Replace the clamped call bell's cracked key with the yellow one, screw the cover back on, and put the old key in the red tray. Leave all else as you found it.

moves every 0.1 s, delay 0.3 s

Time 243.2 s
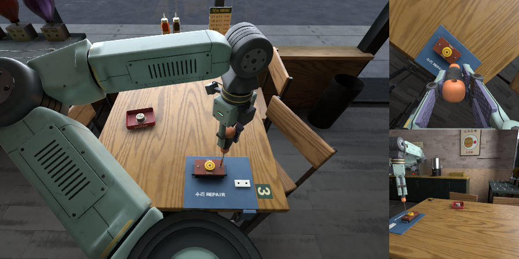C550 R522599326500600500576500565030e435546303 E500550

R499502501500557500500
R499502501500558500500e500515506
R500502501500560500500e501506503
R500502501500558500500e501504502
R500502501500558501500e501499501
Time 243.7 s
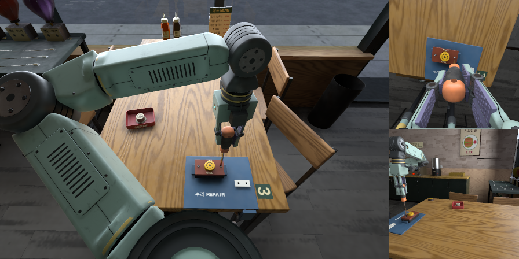C550 R522599326500600500600500493030e435554307 E500550

R500502501500560500500e500498499
R500502501500558500500e500498499
R500502501500558501500e500498500
R501502501500559501500e502504504
R501502501500559501500e500499501
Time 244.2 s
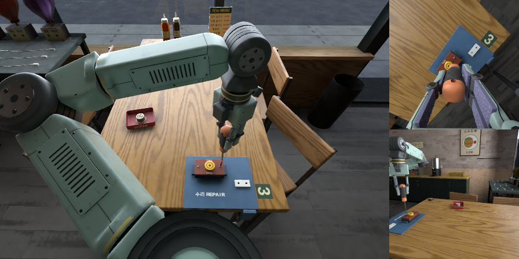C550 R522599327501600500551500414030e435554307 E500550

R501502501500560500500e502501502
R501502500500559500500e500499500
R501502500501559500500e502500501
R501502500501558500500e500502501
R501502500500559500500e501500501
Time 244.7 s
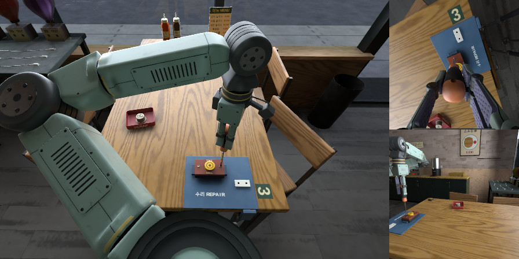C550 R523599327500600500448500415030e436554308 E500550

R501502500500559500500e501502502
R500502499501559500500e500499499
R500502499501559500500e498501499
R500502499500559500500e499502500
R500501500500554500500
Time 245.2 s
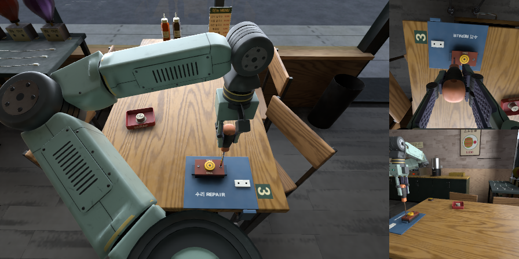C550 R523599327500600500400500505030e436555308 E500550

R500498500500534500500e501508504
R500495500500510500500
R500495500501479500500
R500498501501455500500
R500500501500445500500
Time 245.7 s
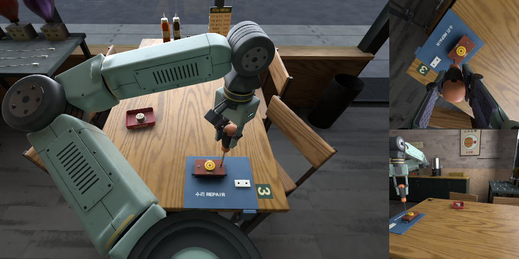C550 R523599326500600500437500578030e437557309 E500550

R500500501500442499500e499478488
R500500501500442499500
R500500501500440499500e500490494
R499499501500442500500e499503501
R499499501500443500500e499503501
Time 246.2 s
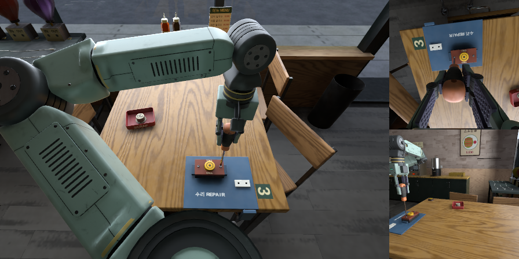C550 R523598327500600500401500490030e436544303 E500550

R499500501500441500500e499500499
R499500500500441500500e498503500
R498500500500442500500e499498497
R499500500500441500500e499496497
R499500499500440500500e499501500
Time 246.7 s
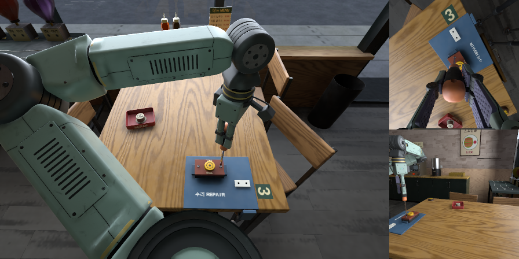C550 R523598327500600500453500412030e436544303 E500550

R499500499500442500500e499502500
R499500499500441500500e499500499
R500499499500442500500e499503501
R500500499500442500500e500497498
R500500499500443500500e500495497
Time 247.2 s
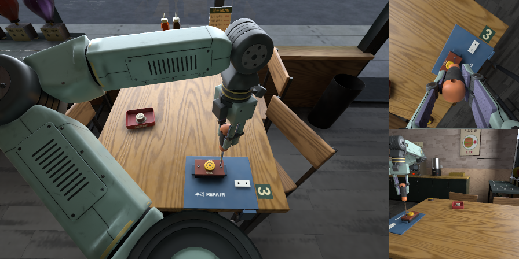C550 R522598327500600500558500418030e436544302 E500550

R500500499500441500500e499501500
R501500499500441500500e500501501
R501503499500442500500e500504503
R501506499500450500500e499503502
R500505499500488500500e499510505
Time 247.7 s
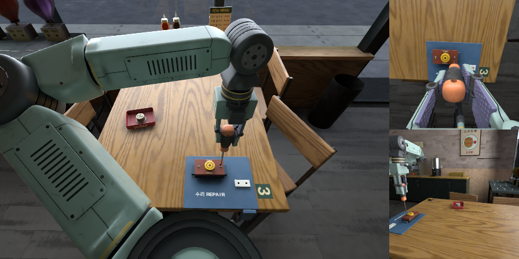C550 R522598326500600500599500514030e435544302 E500550

R499502500500530500500e499516507
R499502501500550500500e499518508
R499502501500554500500
R499502501500554501500
R500502501500554501500e501507504
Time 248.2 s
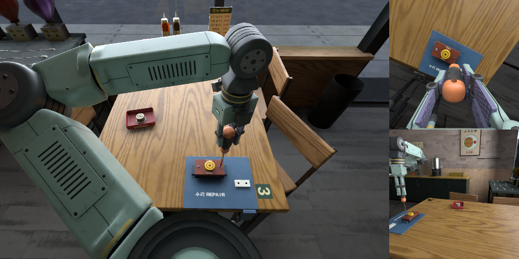C550 R522599326500600500594500533030e435548304 E500550

R499502502500556500500e501501500
R499502501500556500500e500499499
R500502501500555501500e500502502
R500502501500555501500e501497500
R500502501500555501500e501499501
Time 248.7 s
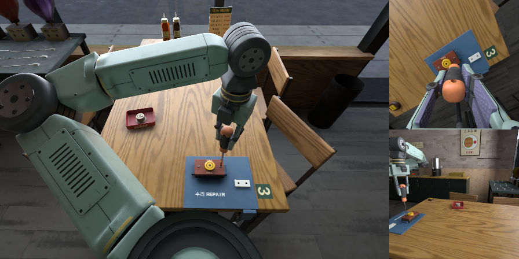C550 R522599327501600500578499438030e435554307 E500550

R500502501500554500500e501498500
R501502501500554501500e502501503
R501502501501556501500e502502503
R501502500501555500500e501496499
R501502500501556500500e500499500
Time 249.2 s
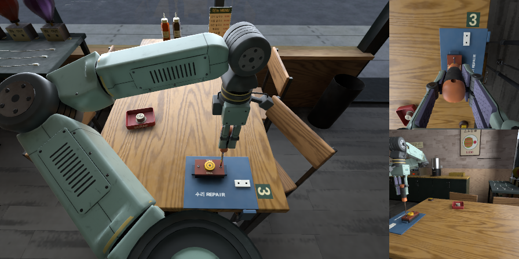C550 R522600327501600499489500401030e435554307 E500550

R501502500501556500500e501501501
R501502500500552500500e502502502
R501502500500534500500
hold
R500502500501505500500
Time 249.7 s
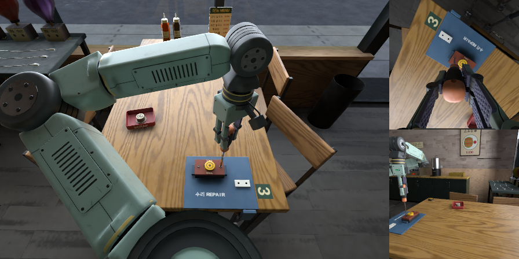C550 R523599327500600500410500455030e436554308 E500550

hold
hold
R500498501500500500500
R500494501500499500500
R500486500501498500500
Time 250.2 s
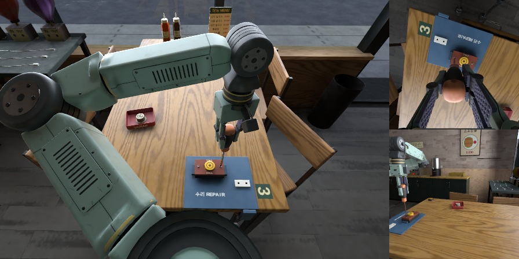C550 R523599327500600500404500473030e436555308 E500550

R497481499500497500500
R489481499499488500500
R481486498498478500500
R477492497496471500500
R477498498495466500500
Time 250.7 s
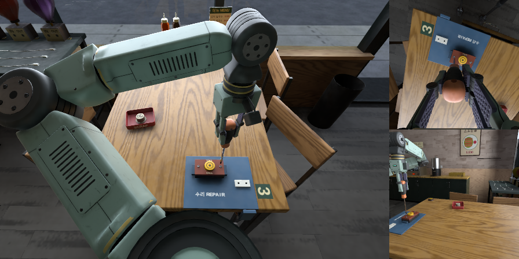C550 R522593327500600500405500468030e436552307 E500550

R479501500495462501500e487486473
R481502500496462501500e490485473
R482502500495462502500e492485475
R483503500495462503500
R483503501495462503500e495491483
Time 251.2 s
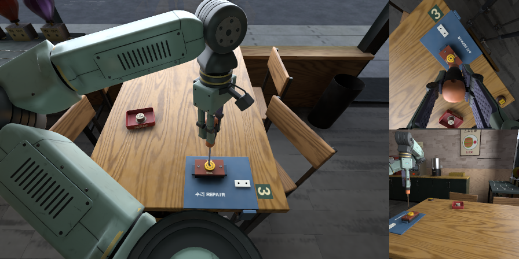C550 R510591326502600493441495419030e429547295 E500550

R483504501495461504500e493501488
R484504501494462504500e495499489
R485504501494462505500e495503492
R485504500494462506500e497499491
R485505500494462507500e496501492
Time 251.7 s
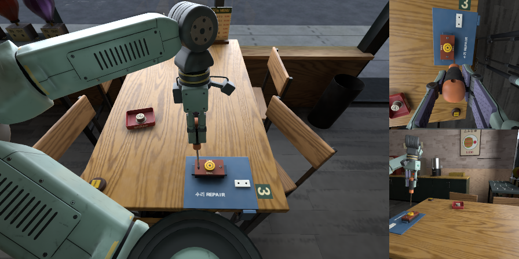C550 R501593326504599485510485402030e425542284 E500550

R485505500494463507500e497501493
R484506500494462508500e497498491
R484506500493462508500e497501493
R484506500493463509500e498498492
R483508499493463509500e497503493
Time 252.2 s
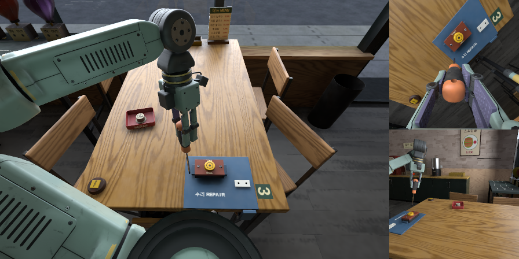C550 R493595326506597478573480435030e423542279 E500550

R483509499494465510500e496502492
R481513498494467510500e497499491
R481516498494470509500e494508493
R486519498496480506500e493514496
R491522499497489503500
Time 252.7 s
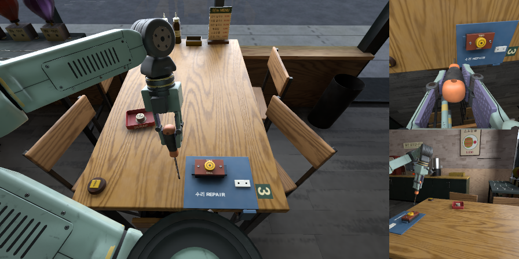C550 R482601326508595469600493506030e421542274 E500550

R497518499499496502500
R500512499500499501508
R500505500
R500502502
R499504509501500500500
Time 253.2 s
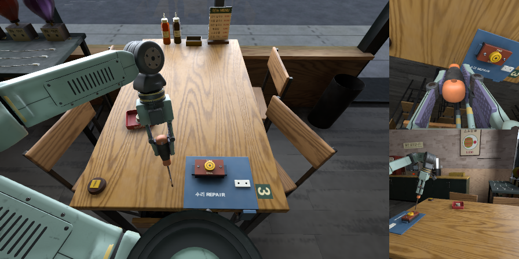C550 R478610325509594467596500527030e419547273 E500550

R497507517502500500500
R495512522504500501500
R494515525506500501500
R495518524508500501500
R494520523510500502500
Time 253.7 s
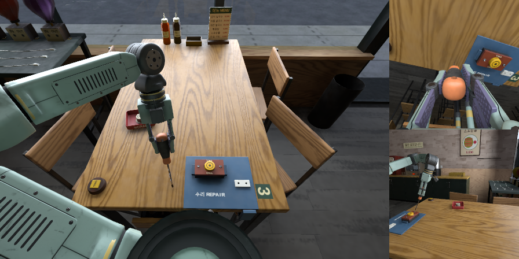C550 R477613330509594467596501527031e419548276 E500550

R494522521511500503500
R495524519511500503500
R496526517511500503500
R496527515510500502500
R496528512509500502500
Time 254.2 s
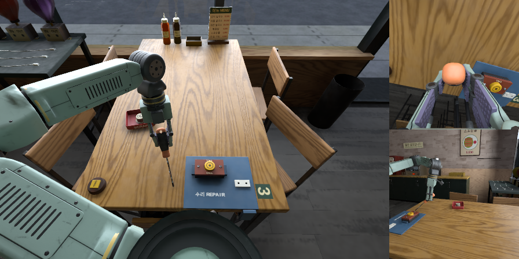C550 R474623342505598482596500527031e419552280 E500550

R497528510508500502500
R498525507506500502500
R499520504504500501500
R500516502
R500513501
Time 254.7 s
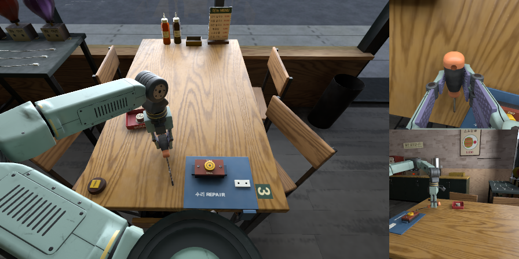C550 R472638349501600497596500527031e418558280 E500550

R500507501501500500500
hold
hold
R500501500501500500517
hold
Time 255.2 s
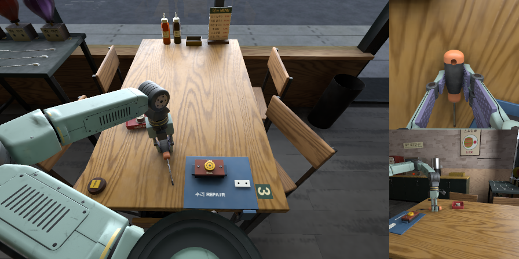C550 R472645350500600499596500527031e418562281 E500550

hold
hold
hold
hold
R500495500
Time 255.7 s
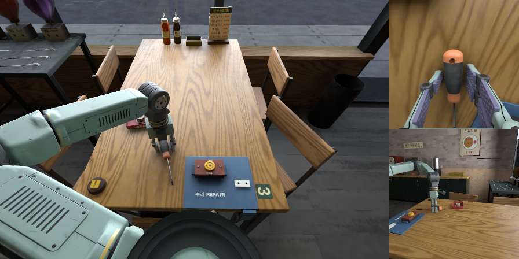C550 R472645350500600500596500527048e417562281 E500550

R500486500
R501475498500500500540
R502466494500500500540
R504461486499500500540
R506460476499500500540e499481480
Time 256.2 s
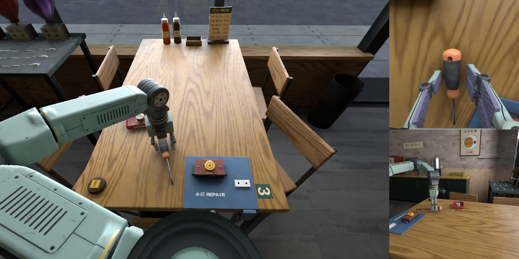C550 R472641350500600500596500527048e417561280 E500550

R508462469500500500540
R509465467500500500540
R508472471499500500540
R506481478e498496485
R504490487e497505494
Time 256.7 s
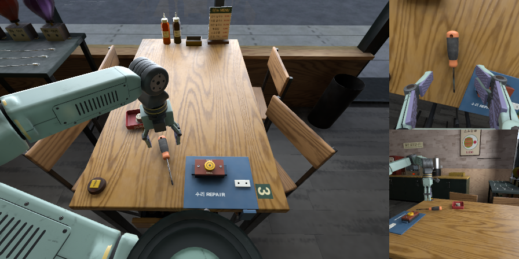C550 R475620339500600501596500526085e417550271 E500550

R502496495e498505499
Re499502501
hold
hold
hold
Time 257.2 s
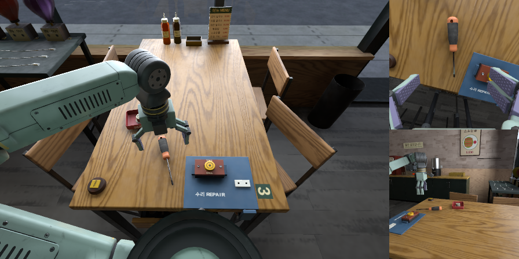C550 R477612330500600500596500527120e417547263 E500550

hold
hold
hold
hold
hold
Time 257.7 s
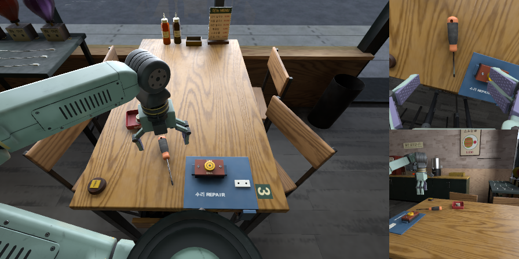C550 R477612331500600500596500527120e416548264 E500550

hold
hold
hold
hold
hold
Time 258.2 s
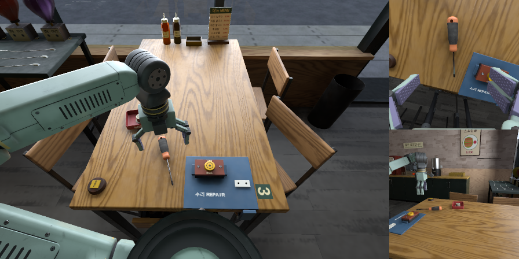C550 R477612331500600500596500527120e416548264 E500550

done
